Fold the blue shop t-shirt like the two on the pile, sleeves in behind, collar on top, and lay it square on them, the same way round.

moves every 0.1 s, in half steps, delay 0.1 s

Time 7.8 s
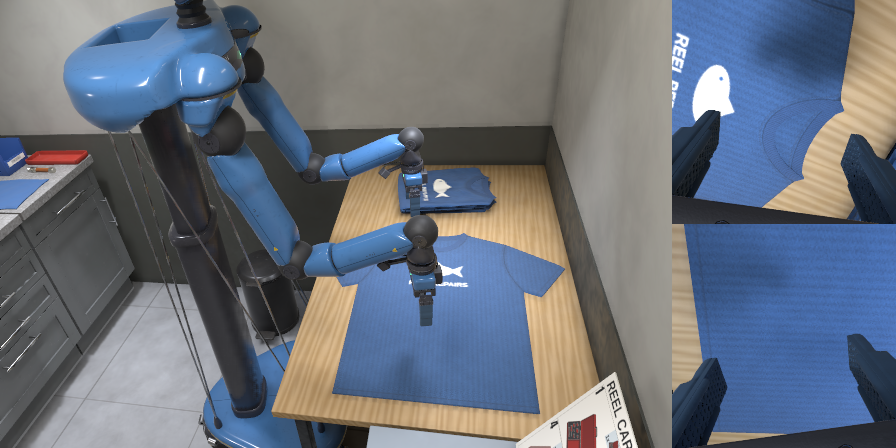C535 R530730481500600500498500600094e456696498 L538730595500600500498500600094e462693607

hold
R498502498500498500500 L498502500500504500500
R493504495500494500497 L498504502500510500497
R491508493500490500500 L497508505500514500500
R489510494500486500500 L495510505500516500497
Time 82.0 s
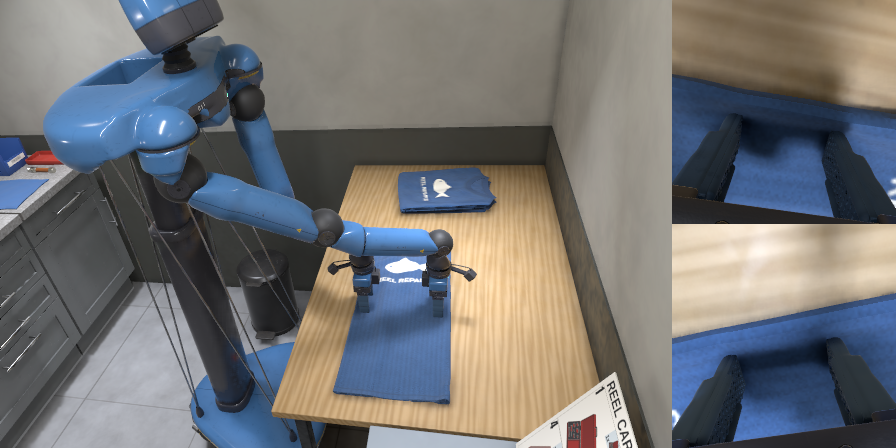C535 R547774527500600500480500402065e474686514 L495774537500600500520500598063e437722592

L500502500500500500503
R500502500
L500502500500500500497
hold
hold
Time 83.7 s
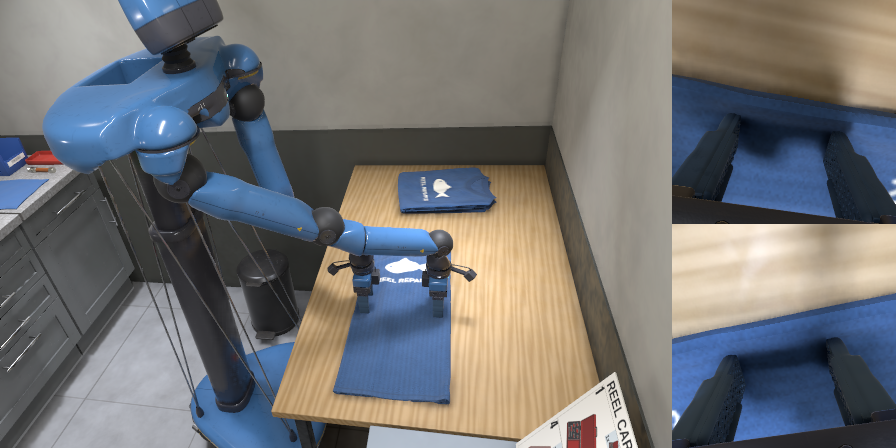C535 R547774527500600500480500402059e475685514 L495774537501600500520500598065e437722592

L500504500500500500503
hold
hold
R500504500500500500494 L501504502500500500492
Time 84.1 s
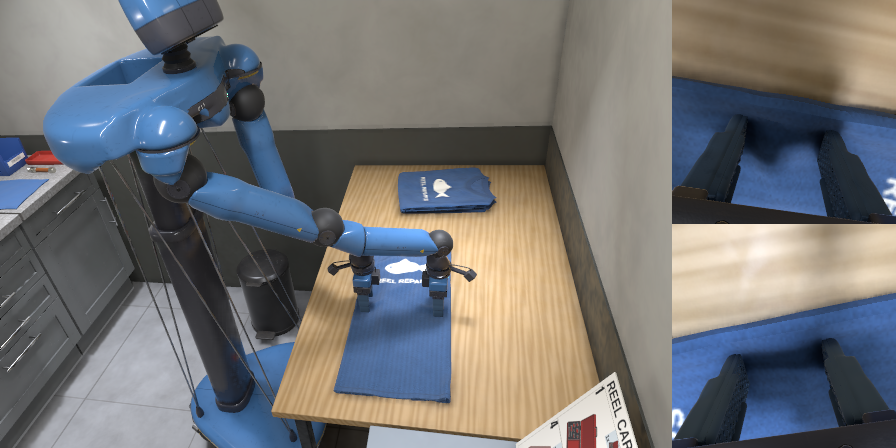C535 R547774527500600500480500402058e474685514 L495774537500600500520500598059e438722592

hold
hold
hold
hold
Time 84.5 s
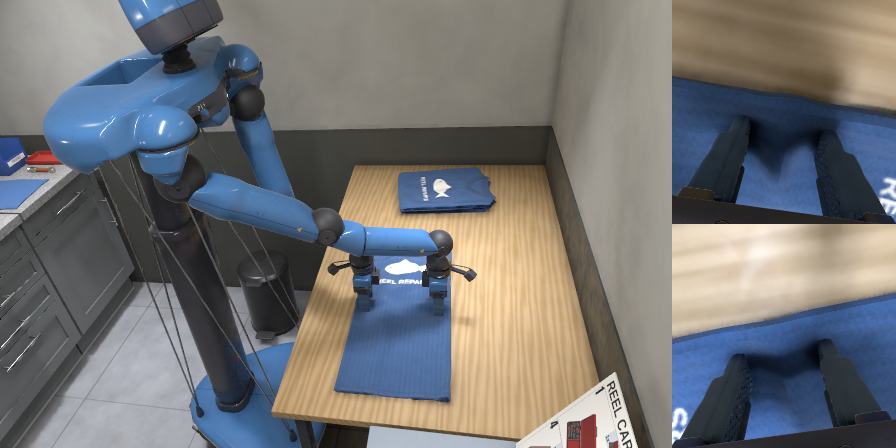C535 R547774527500600500480500402052e474685514 L495774537500600500520500598051e437722592

hold
R499504498500500500493 L500504500500498500495
hold
hold
R498504501500500500495 L500504500500500500493
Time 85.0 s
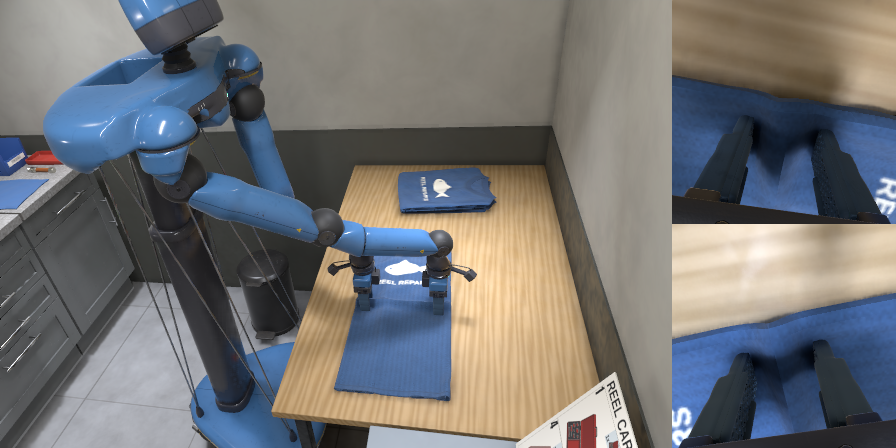C535 R547774527500600500480500402045e474685514 L495774537500600500519500598046e437722592

hold
hold
R499504498500500500493 L500504500500500500494
hold
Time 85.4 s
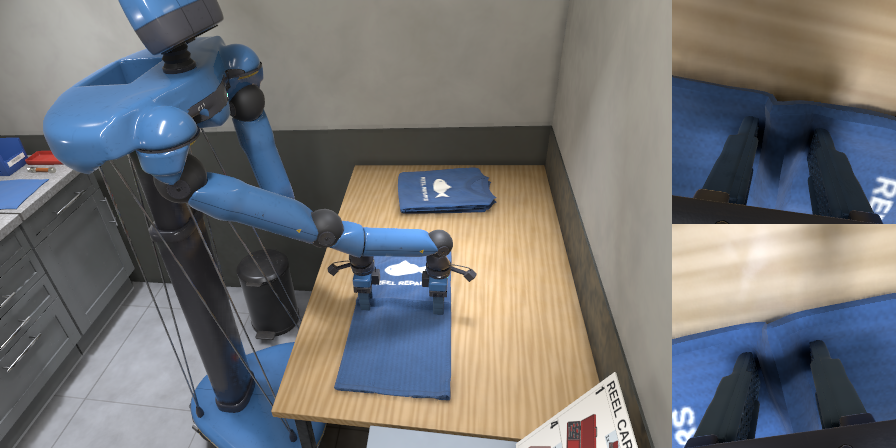C535 R547774527501600500480500402041e474686514 L495774537500600500519500598040e437722592

hold
R498504501501500502494 L501504502501500502493
hold
hold
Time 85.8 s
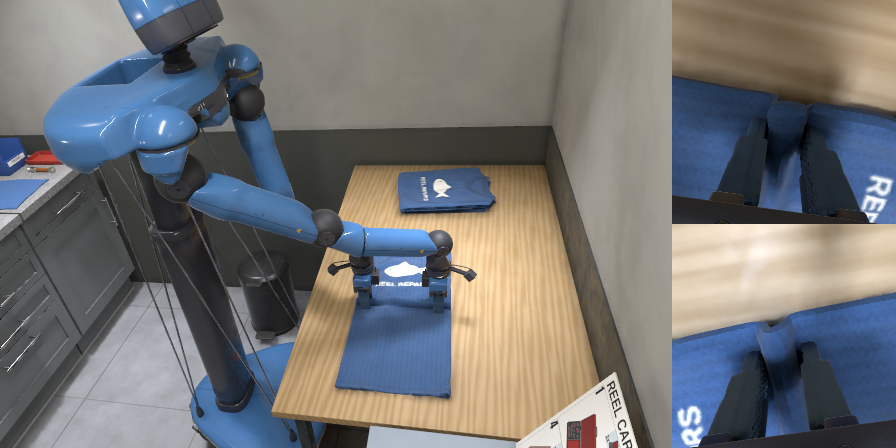C535 R547774527500600500480500402028e474685514 L495774537500600500519500598028e438722592

hold
R499506498500500500493 L498504501500500500494
hold
L500504500
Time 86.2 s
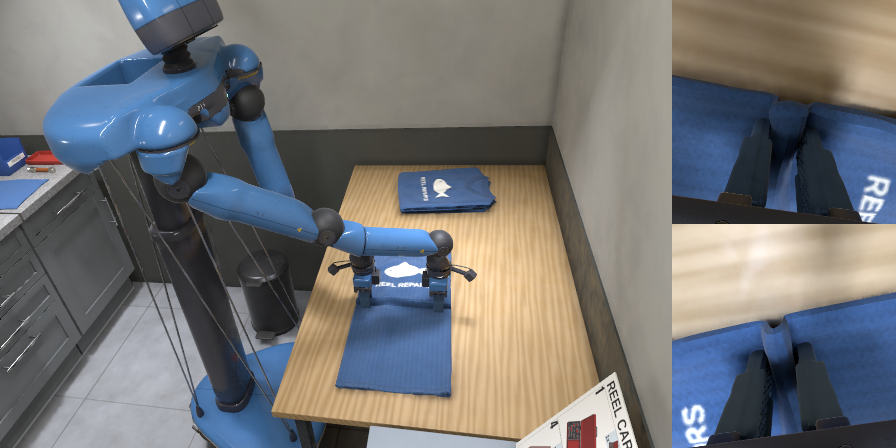C535 R547774527500600500480500402022e475685514 L495774537500600500519500598022e438722592

hold
R498504501500500500494 L500504500500500500493
hold
hold
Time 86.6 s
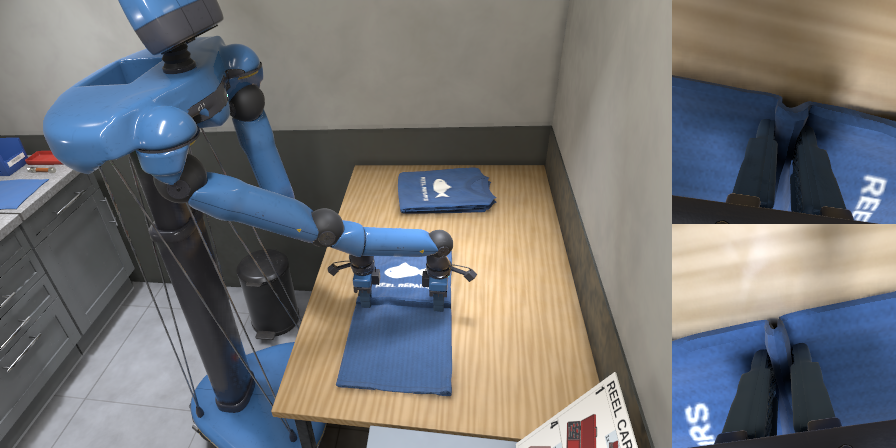C535 R547774527500600500480500402017e474685514 L495774537500600500519500598016e438722592

hold
R499506498498500501494 L501504502500500500494
hold
hold
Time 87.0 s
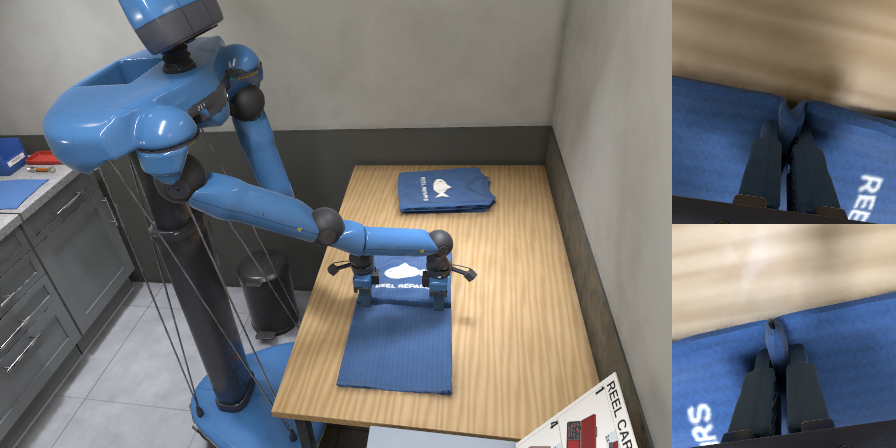C535 R547774527500600500480500402012e475685514 L495774537500600500519500598012e437722592

hold
R498504501500500500495 L499504503501500502495
hold
L500504500
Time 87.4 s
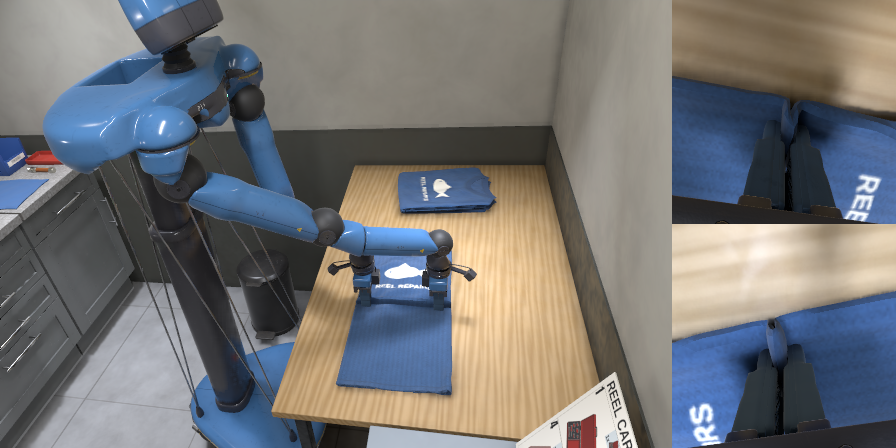C535 R547774527500600500480500402009e474685514 L495774537500600500519500598008e438722592

hold
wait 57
L501502502
R497496499e502490499 L501494502e498492501
R497482499e502476499 L498482501e496478502
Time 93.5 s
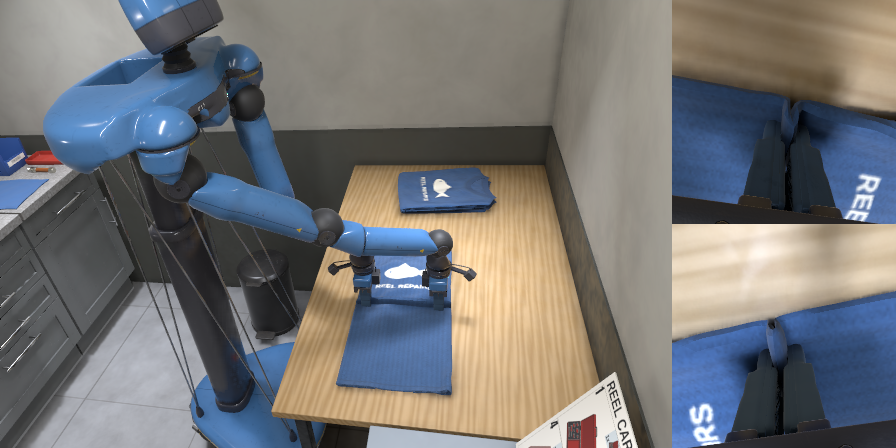C535 R547774527500600500480500402009e474685514 L495774537500600500519500598008e438722592

R500468500e502464499 L500468500e498466501
R500456500e497466499 L500456500e500462500
R498446501e488476498 L498448501e500460500
R497452499e493470499 L498452501e498460501
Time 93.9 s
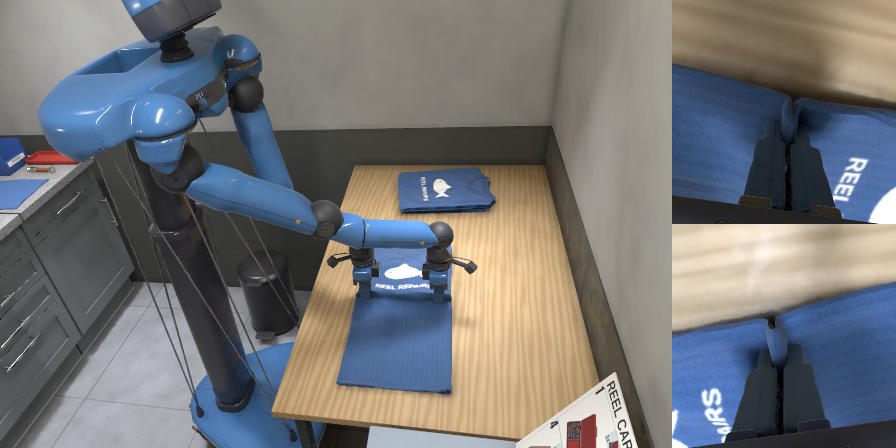C535 R547766527500600500480500402009e474679514 L495766537500600500519500598007e438715592

R497460499e499460498 L500460500e500460500
R500458500e499460498 L500458500e500460500
R500460500e502458499 L500460500e500460500
R500462500e502456499 L500462500e500460500
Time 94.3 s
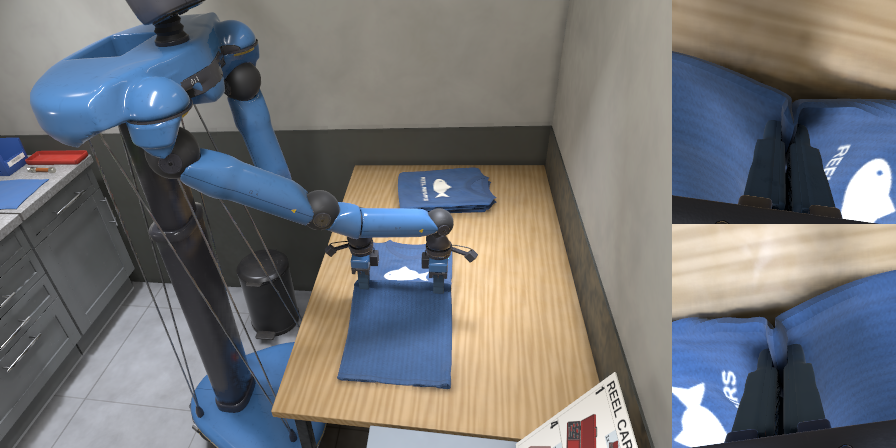C535 R547756527500600500480500402009e473672514 L495756537500600500519500598007e438706592

R500458500e502458499 L500460500e500460500
R498458501e500460500 L500460500e500460500
R498458501e499462498 L500458500e500460500
R500460500e500458500 L500460500e498460501
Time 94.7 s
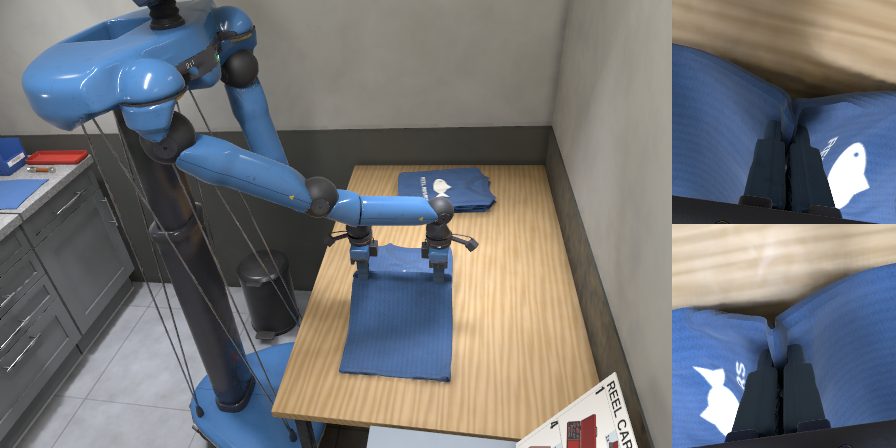C535 R547747527500600500480500402009e473662514 L495747537500600500519500598007e438697592

R500460500e502458499 L499460498e498460501
R500460500e502458499 L498460501e498460501
R498462501e502458499 L498460501e498460501
R498466501e506452500 L500468500e498460501
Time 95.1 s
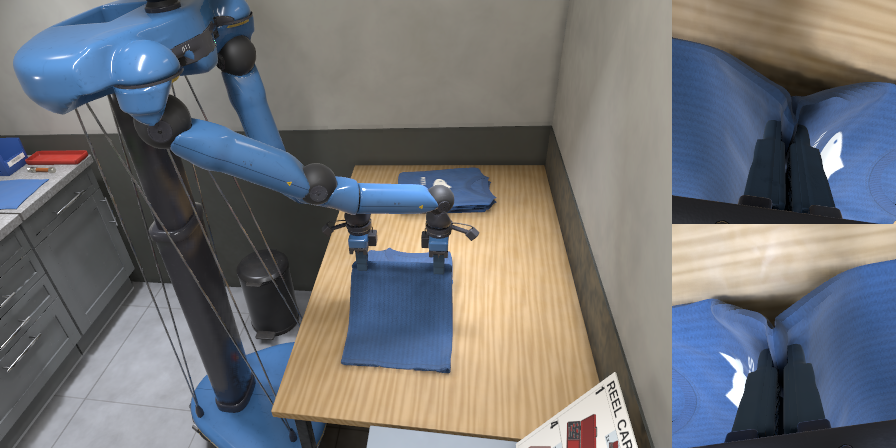C535 R547738527500600500480500402009e473653514 L495738537500600500519500598007e438688592

R498478501e509452501 L500478500e498466501
R500490500
hold
hold
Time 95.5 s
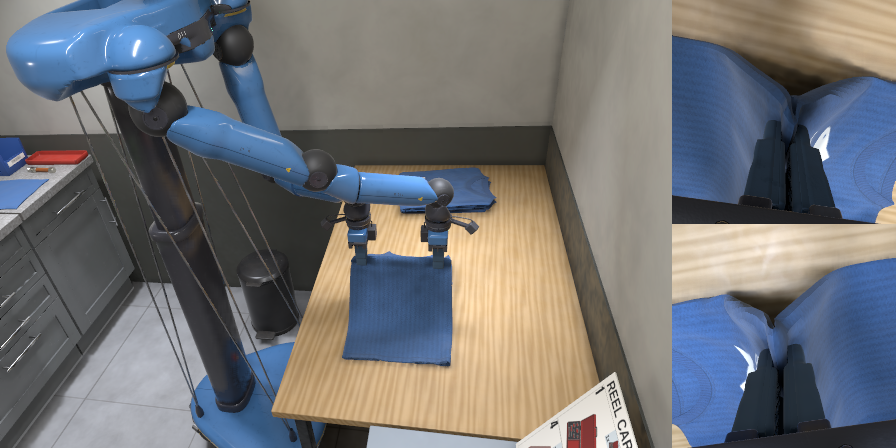C535 R547734527500600500480500402009e474644514 L495734537500600500519500598007e438681592

hold
hold
hold
hold
hold
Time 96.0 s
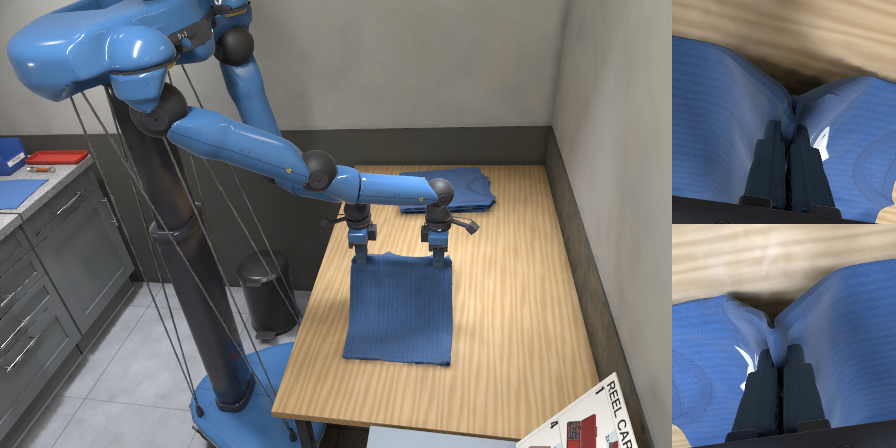C535 R547734527500600500480500402009e474645514 L495734537500600500519500598007e438681592

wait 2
R500498500
hold
R500496500 L498496501
R502490499 L499490503499502498500
R502486499 L499486503
R502484499500502500500 L502486504499502498500
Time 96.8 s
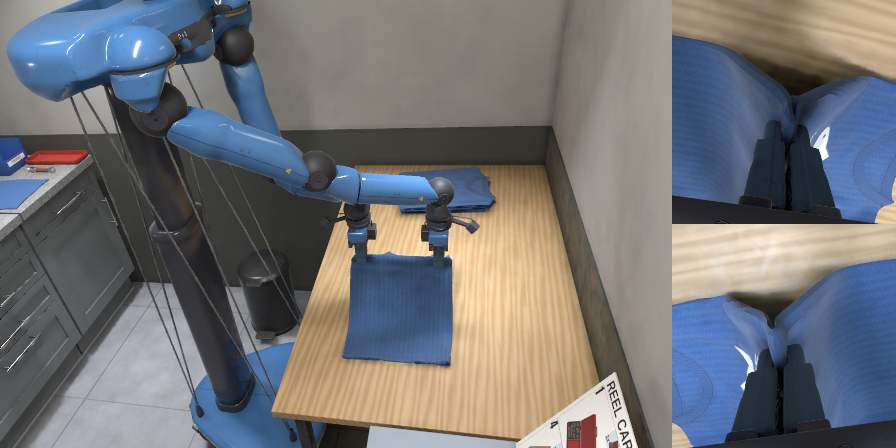C535 R548733527500600500480500402009e474645514 L495733537500600500520500598007e437682592

R502486499500504500500 L504484505499504498500
R502484499500504500500 L502484506499504498500
R504482498500504500500 L502484506499504498500
R504482498500504500500 L505482507501504497500
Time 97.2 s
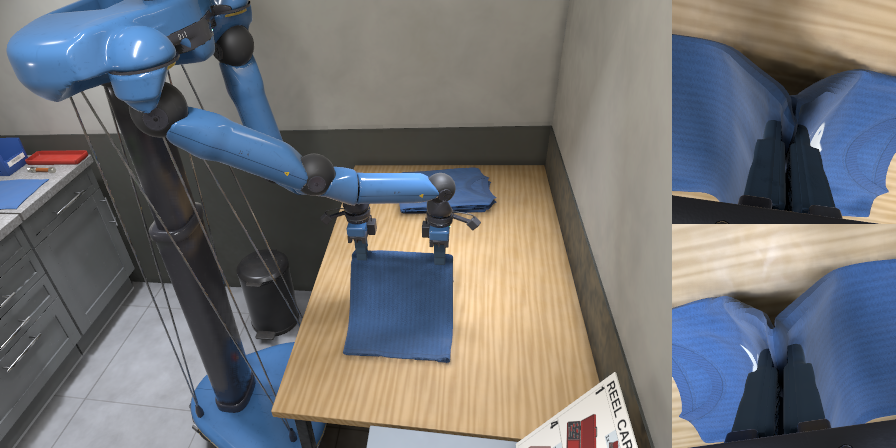C535 R548730526500600500478500402009e473647514 L495730538502600499522501598007e437682593

R504480498500504500500 L505480507501504497500
R503478497500506500500 L507478506498506496500
R503476497500506500500 L508478508498506496500
R503476497500506500500 L508476508499506498500
